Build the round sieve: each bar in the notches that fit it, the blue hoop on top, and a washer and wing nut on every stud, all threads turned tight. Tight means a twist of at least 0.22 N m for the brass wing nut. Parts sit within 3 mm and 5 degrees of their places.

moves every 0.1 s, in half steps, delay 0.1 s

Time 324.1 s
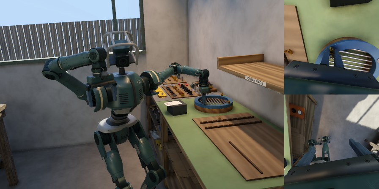C516 R450584497500600499420500441110e385548531 L601645645500600500508500600014e558589707

hold
L500500500500502500514
hold
L500500500500502500500
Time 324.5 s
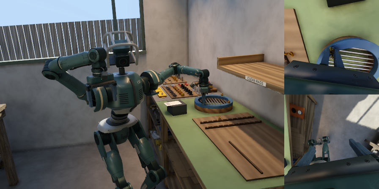C516 R450584497500600499420500441110e385548531 L601645645500600500512500599019e559589707

hold
hold
hold
L500478500
L498458496500498500500
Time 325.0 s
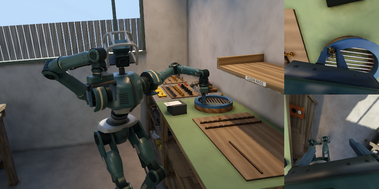C516 R450584497500600499420500441110e385548531 L601645645500600500513500599028e559589707

L493456486500488500500
L484468473500476500500
L477484459500464500500
L475496447500456500500
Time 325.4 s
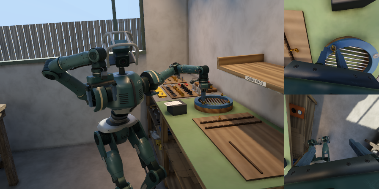C516 R450584497500600499420500441110e385548531 L599637643500600500505500600028e560590705

L474510435500448502500
L477522425500440502500
L489536421498436500500
L501546420498436500500
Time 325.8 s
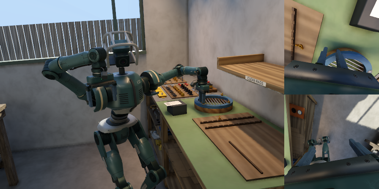C516 R450584497500600499420500441110e385548531 L595638630500600501469499595028e568593698

L517548423500436500500
L530544428500436500500
L544532433500434500500
L557518442498436500500
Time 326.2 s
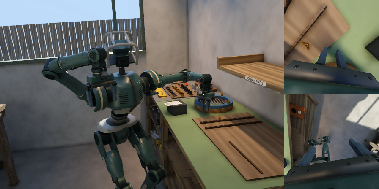C516 R450584497500600499420500441110e385548531 L598648614500600501430500572028e578602685

L561506454498440500500
L560502464500446498500e517514453
L553500475500456498500
L543500481500464498500
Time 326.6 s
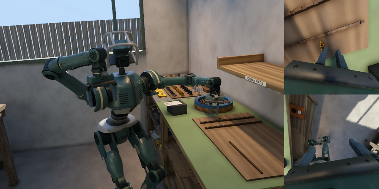C516 R450584497500600499420500441110e385548531 L610650604500600500407500536028e584607673

L531500488500474500500
L521498491500484500500
L510498495500492500500
hold
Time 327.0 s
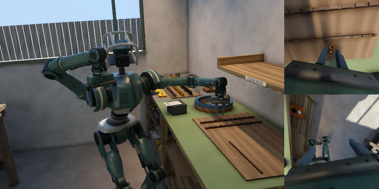C516 R450584497500600499420500441110e385548531 L617650601500600500401500517028e585609667

hold
hold
hold
L498512500
L494522500498502500500
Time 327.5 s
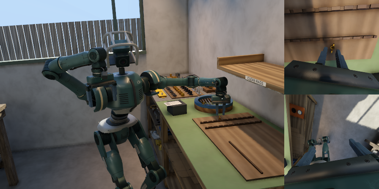C516 R450584497500600499420500441110e385548531 L617650601500600500401500515028e585609667

L496528500
L498526500
L500524500
L500520500
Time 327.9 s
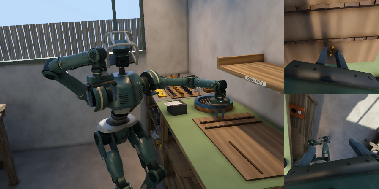C516 R450584497500600499420500441110e385548531 L616655601500600500401500516028e585610668

L500512500
hold
hold
L500500500500500500472
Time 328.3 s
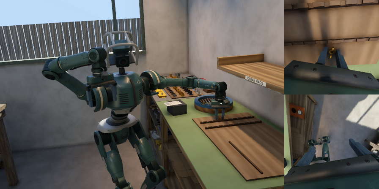C516 R450584497500600499420500441110e385548531 L616658601500600500401500516028e585610668

hold
hold
hold
hold
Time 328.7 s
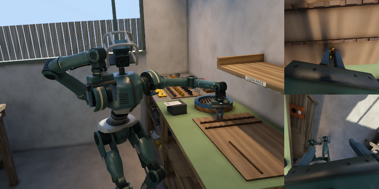C516 R450584497500600499420500441110e385548531 L616658601500600500401500516015e585610668

hold
L498480502500498500500
L492462504500494500500
L481464513500482500500
L467480522500472500500
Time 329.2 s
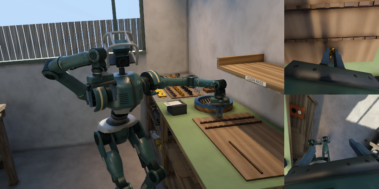C516 R450584497500600499420500441110e385548531 L615653601500600499401500513015e585609669

L456490533500460500500
L446490539500452502500
L441488546500444502500
L439488552500442502500
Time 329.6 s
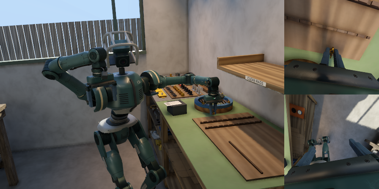C516 R450584497500600499420500441110e385548531 L605650608501600500402500483015e582606677

L441490558500440502500
L442490564500438502500
L448488565500438502500
L452488569500438502500
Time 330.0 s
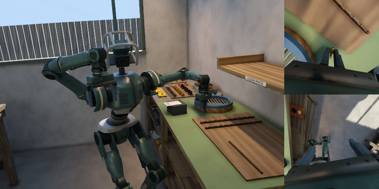C516 R450584497500600499420500441110e385548531 L593648620501600500418500443015e575598691

L461490575500440502500e436458566
L469490576500440502500
L477488580500440500500
L485488581502440500500
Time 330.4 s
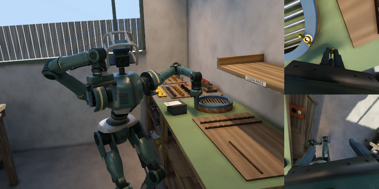C516 R450584497500600499420500441110e385548531 L585646635500600499450500414015e561589704

L493488585500440500500
L503488584500438502500e422474539
L513490583500440502500e432482530
L519492583502440500500e441484522
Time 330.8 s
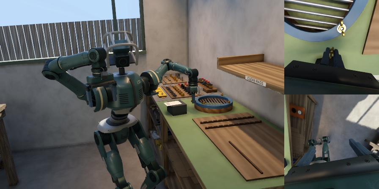C516 R450584497500600499420500441110e385548531 L584644653500600499491499400015e544581714

L527492580502440500500e451484515
L531492578500440500500e461488510
L537492576500440500500e474490506
L541492574500440500500
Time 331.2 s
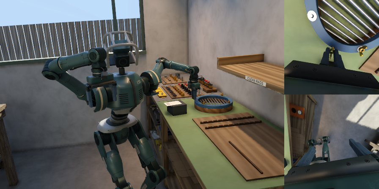C516 R450584497500600499420500441110e385548531 L589642669500600499534499406015e533579717

L540494566502444500500
L540496558502450500500
L533496546502460500500
L528496536500468500500
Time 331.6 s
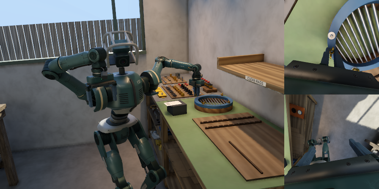C516 R450584497500600499420500441110e385548531 L597641682500600500567500426015e532576717

L520500525500478500500
L513504515500486498500
hold
L500500502500498500500
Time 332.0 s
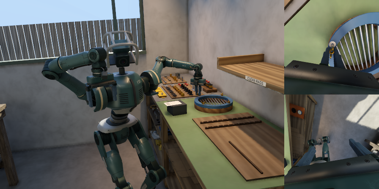C516 R450584497500600499420500441110e385548531 L601641687500600500577500437015e533576717

L500500500
hold
hold
hold
L504504506
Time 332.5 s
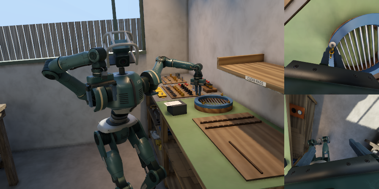C516 R450584497500600499420500441110e385548531 L601641687500600500578500437015e533576717

L509506511
L511508513e504510502
L509506509
L506504506
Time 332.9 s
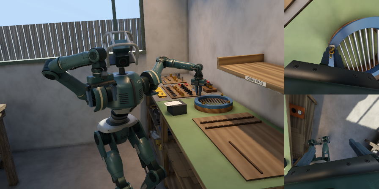C516 R450584497500600499420500441110e385548531 L602642689500600500578500437015e533576717

hold
L500504500
L498506500
L500506500
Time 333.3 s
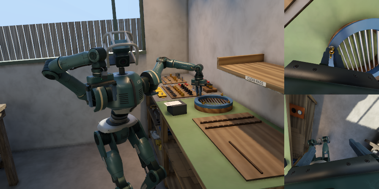C516 R450584497500600499420500441110e385548531 L603643690500600500578500437015e534577717

L500506500
hold
hold
hold
L500502500500518500500
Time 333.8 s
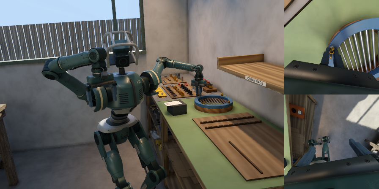C516 R450584497500600499420500441110e385548531 L603644690500600500578500437015e534577717

L500502500500540500500
L500502500502572500500
L500502500502598500500e498520506
L500502500502614500500
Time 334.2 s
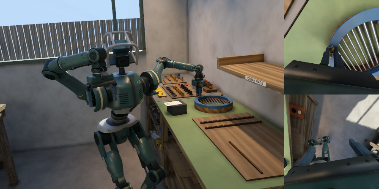C516 R450584497500600499420500441110e385548531 L603644690500600500558500419015e534578717

L500502500500616500500
L500502502500618500500e498518506
L500502502502618500500
L500502500502618500500
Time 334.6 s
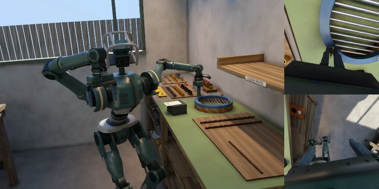C516 R450584497500600499420500441110e385548531 L603644690500600500480500402015e534582718

L500502500502618500500e498516504
L500500500502618500500
L500500502502616500500e498518504
L500498502502618500500
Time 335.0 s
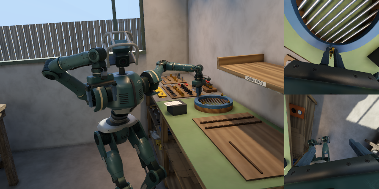C516 R450584497500600499419500441110e385548531 L603644690500600500414500448015e534585719

L500498500502618500500
L500496500502618500500e500512502
L500496500502610500500
L500494500500572500500
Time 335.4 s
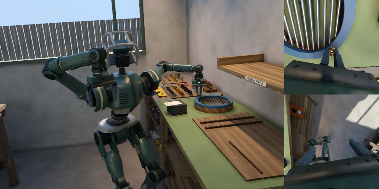C516 R450584497500600499419500441110e385548531 L603644690500600500404500529015e534587719

L498494502500528500500
hold
hold
L498498500500500500500
